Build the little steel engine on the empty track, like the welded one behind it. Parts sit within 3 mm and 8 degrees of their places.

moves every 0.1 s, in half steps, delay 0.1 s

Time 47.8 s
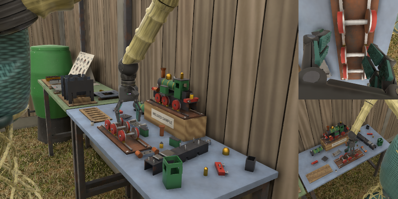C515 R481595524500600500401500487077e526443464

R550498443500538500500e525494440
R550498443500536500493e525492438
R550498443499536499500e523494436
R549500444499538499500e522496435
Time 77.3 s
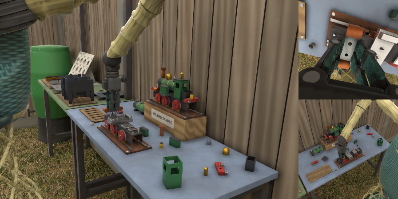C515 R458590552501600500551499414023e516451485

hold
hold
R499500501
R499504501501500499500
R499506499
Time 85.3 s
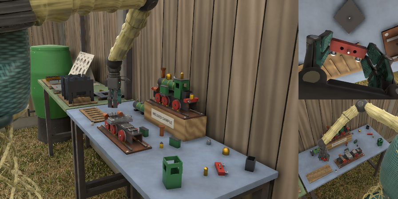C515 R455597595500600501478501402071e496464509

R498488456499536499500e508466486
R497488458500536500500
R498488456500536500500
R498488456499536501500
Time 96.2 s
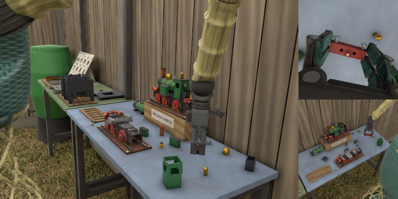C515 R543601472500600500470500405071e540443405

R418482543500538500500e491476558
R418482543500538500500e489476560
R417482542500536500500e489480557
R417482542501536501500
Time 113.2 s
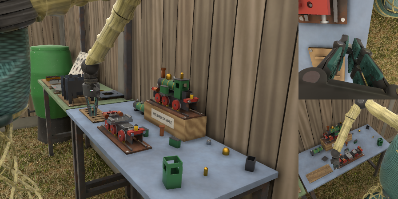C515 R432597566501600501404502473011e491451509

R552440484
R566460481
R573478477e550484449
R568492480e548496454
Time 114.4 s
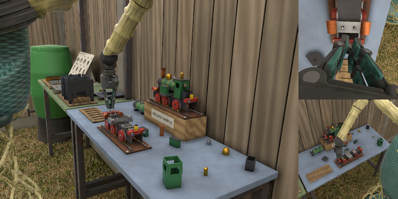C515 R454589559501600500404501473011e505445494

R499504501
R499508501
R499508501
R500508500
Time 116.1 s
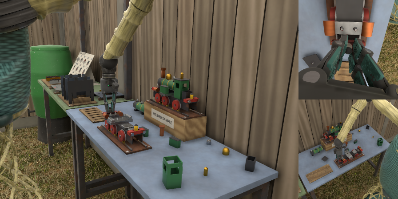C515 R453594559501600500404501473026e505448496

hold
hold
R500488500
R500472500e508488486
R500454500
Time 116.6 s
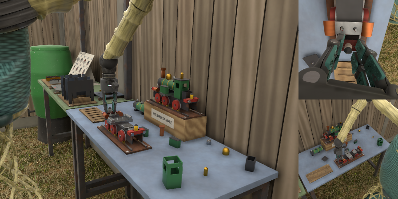C515 R454592560501600500404501473026e505446495

R503444497
R514452491
R529472479
R556490463499498501500e539492449
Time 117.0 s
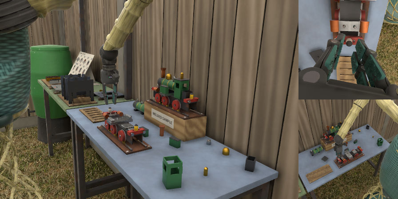C515 R455582558501600500404501473026e507439489

R577498450499496501500e553498434
R587506440500492500500e556500426
R590508437500490500508e552500425
R590512437500486500500e550504423
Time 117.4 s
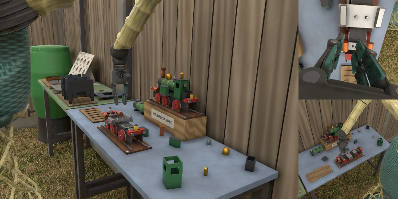C515 R472582547500600500405500468026e519439473

R590512440500484500509e547506423
R591512438499484499500e545508420
R591512438499484499504e542510420
R591512438499482499500e539510418
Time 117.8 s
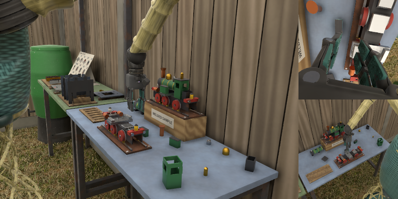C515 R492585533500600500409500458041e529441456

R590512440500482500504e535512419
R589514438500484500500e532512416
R589512438499484499504e529512416
R591512438499482499500e525516421
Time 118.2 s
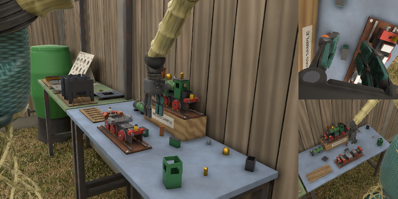C515 R511588520499600500416500446049e536444437

R591512438500482500505e522516418
R589512438501484499500e518518422
R590510440500484497500e515518425
R590510440499484499500e513522426
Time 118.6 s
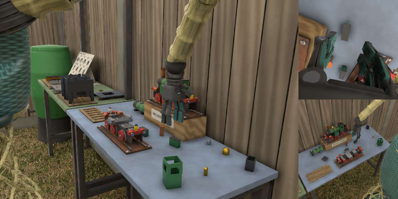C515 R531590506500600501423500436056e541448419

R590512437499482499500e511522426
R590512437500482500500e508524429
R590512440500484500500e505522435
R590512440499484499500e504524439
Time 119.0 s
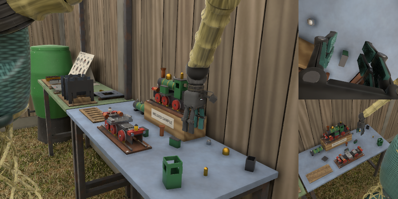C515 R551593493499600501433500426056e543454404

R589512438499482499500e502524441
R589512438501484499500e501524445
R589512438501486499500e501528453
R587514440499488499500e501532459
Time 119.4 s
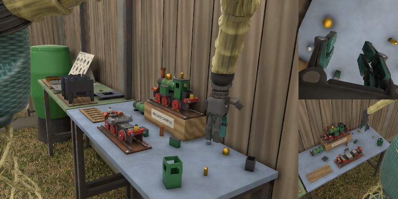C515 R571596479499600501442500418056e543460391

R586514441499490499500
R579516446499492499500
R567518451
R546516467
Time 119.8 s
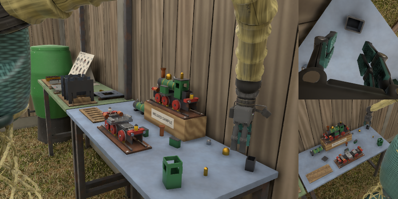C515 R589600466499600500448499414056e543466386

R527514481501500499500
R510508493
hold
hold
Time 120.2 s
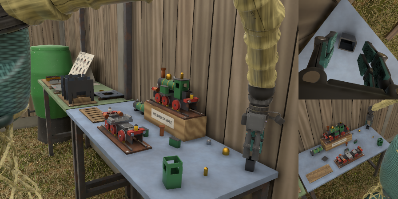C515 R594602463499600501448500414056e543467385

hold
hold
hold
R497498503
hold
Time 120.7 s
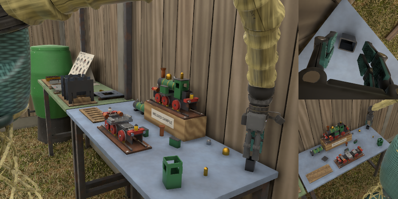C515 R594602463500600501448500414056e543467386

hold
hold
R499506501e501510499
R499514501
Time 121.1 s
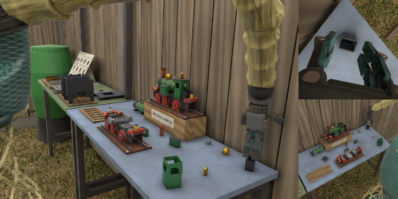C515 R594602463500600501448500414056e544468386

R499528501499500499500
R497536503
R497532503
R499520501
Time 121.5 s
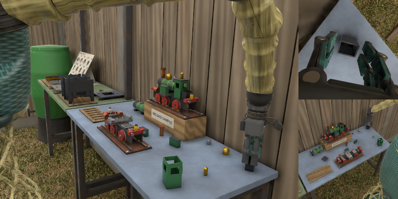C515 R594609463500600500448500414056e545471389

R500508500501500499500
hold
hold
R497498500500500500473
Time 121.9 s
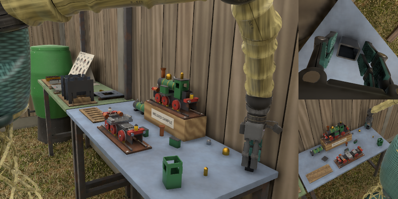C515 R594611463500600500448501414056e545472390

hold
hold
hold
hold
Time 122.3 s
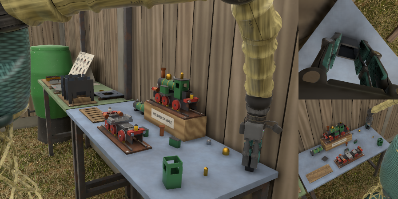C515 R594611463500600500448501414039e545471389

hold
R499486501
R493474504
R470464513
R445460522500502500500e493468485
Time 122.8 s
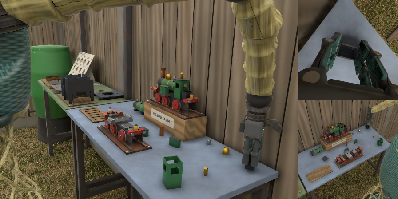C515 R593607464500600501448501414039e544468388

R424458532500506500500e493464490
R408462536499508501500e494464500
R401464541499512501500e494462509
R399468541499514501500e494462514
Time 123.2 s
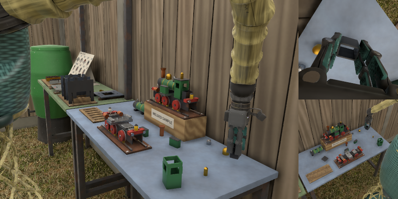C515 R579600470501600501445501416039e543462387

R400470542500514500500e496466521
R400470542500516500500e496466527
R399470541500516503500e496468533
R400472539500516503500e495466537
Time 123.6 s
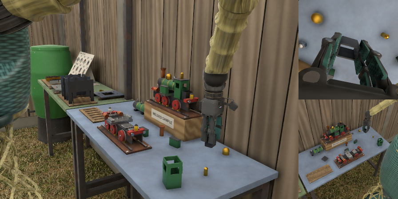C515 R554593479501600500435501424039e542452393

R399472541500516503500e495468542
R399472541499516501500e496472541
R399470541500516500500
R401470541500516500500
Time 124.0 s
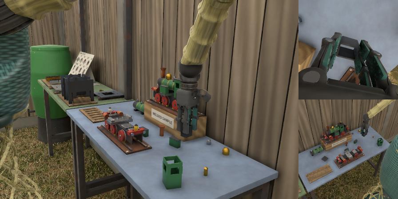C515 R533587488501600500426500433039e540445403

R401470541500516503500e491472555
R399472541500516503500e491478558
R400474539500514500500e489478562
R399474541500514500500e485478572
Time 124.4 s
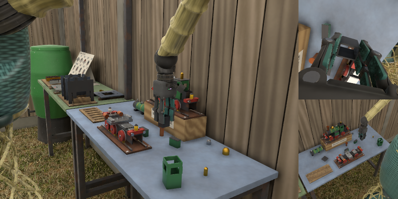C515 R511581496501600500419500442039e538439417

R400480542501512501500e484482574
R404484541501508501500e484488574
R421496532500504503500e488496564
R445512522e491504555
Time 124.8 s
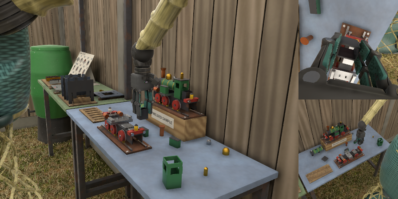C515 R490577505501600500414501448039e534436433

R469536512500502500500e499524547
R490550504
R499546501501500501500
R500532500
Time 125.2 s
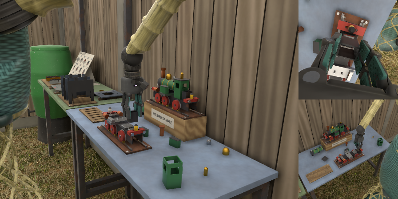C515 R484585507500600500414500449039e535442441

R501516499
R500504500
hold
hold
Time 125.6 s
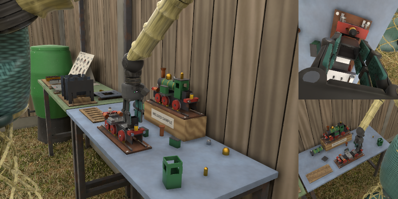C515 R485588507500600500414500449039e535443442

hold
R499502499
R497506500500498500500
R497508500
R500510500
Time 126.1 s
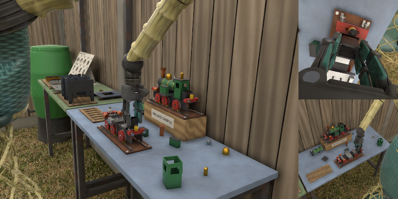C515 R484590507500600500414500448039e535444443

R500510500
R500510500
R499510501e503512503
R499508501e503512500
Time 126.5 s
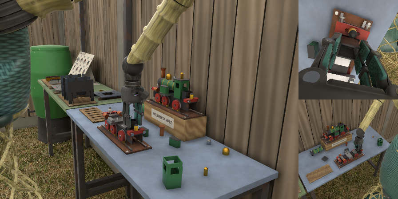C515 R484592507500600500414500448039e535446444

R500504500
hold
hold
R497500500500500500510
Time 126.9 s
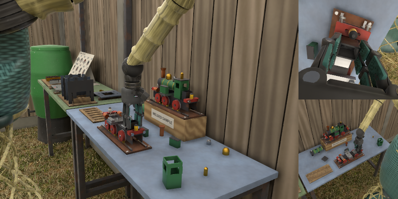C515 R485593507500600500414500448039e535447444

hold
R500500500
hold
hold
hold
